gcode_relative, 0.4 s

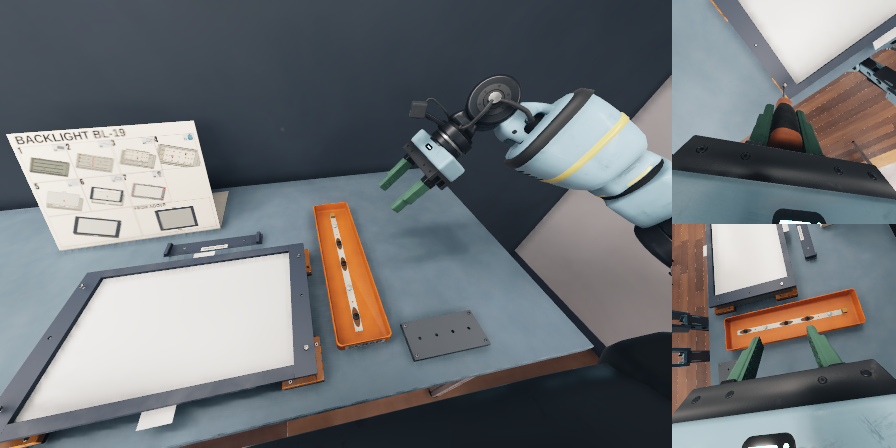R 521 -190 214, 1 65 -76, 100 0 1, 62. L 313 484 207, 1 0 -100, -76 -65 -1, 29. Base. Head -10 45. Camera 183 -14 490, 70 -13 -70, -18 -98 0

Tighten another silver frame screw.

T2 G91 G1 X-0.8 Y-1.6 Z-0.5 A-0.6 B0.5 C48.9 S0.3
